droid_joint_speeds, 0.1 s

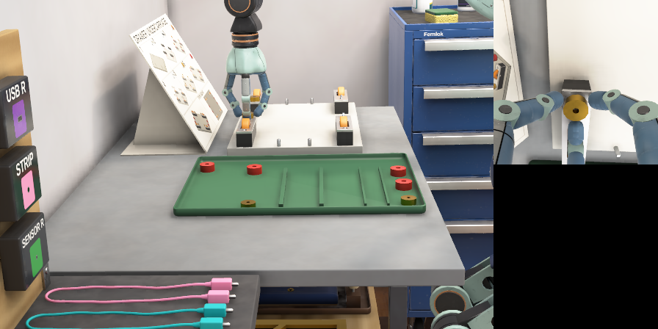R joints 3 36 74 1 58 -162, 578 -34 830, 1 0 -100, -93 37 -1, 31, tips 0 -23 147, 20 12 147, -20 12 147. Torso joints 159. Base. Camera 217 1754 1238, 19 -94 -28, -98 -19 -4

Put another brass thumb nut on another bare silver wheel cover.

[-0.01, 0.01, 0.02, -0.02, -0.04, -0.12, 0.78, 0.000, 0.000, 0.000, 0.000, 0.000, 0.000, 0.000, 0.000, 0.000, 0.000, 0.000, 0.000, 0.00]
